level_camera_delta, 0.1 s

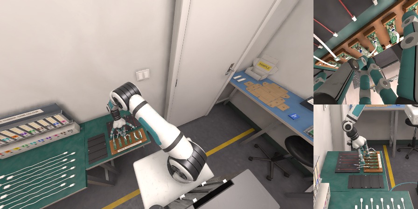R -272 861 382, 22 85 -48, 37 -53 -76, 0, tips 0 -7 149, 98 -32 141, 6 3 150, -6 4 150, -97 -31 140. Base. Camera 1731, 0 77 63, 100 0 0

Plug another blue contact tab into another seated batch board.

R500500500t500509495i500500500m493495496r507494496l500500500 B500500500
